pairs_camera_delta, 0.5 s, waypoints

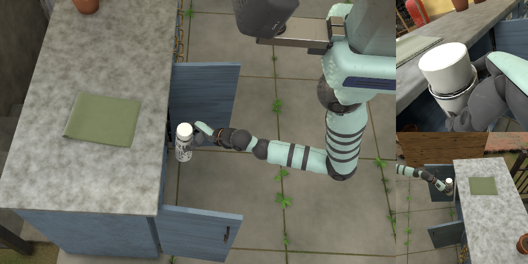R -54 32 1440, -76 50 41, -30 -84 46, 56, tips 15 10 124, 23 79 125, 5 82 125, -14 79 122, -34 75 109. Base. Camera 2102, 3 -48 -87

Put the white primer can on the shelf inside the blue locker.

position x=-14 y=+52 z=+118 rotation rx=+0.0 ry=+0.3 rz=+0.4 grip=-15 thumb thumb_x=+3 thumb_y=+34 thumb_z=-7 index index_x=-1 index_y=-18 index_z=-4 middle middle_x=+0 middle_y=-11 middle_z=-2 ring ring_x=+0 ring_y=-5 ring_z=-1 little little_x=+0 little_y=+1 little_z=+0 | base forward=+0 left=+0 turn_left=+0.0
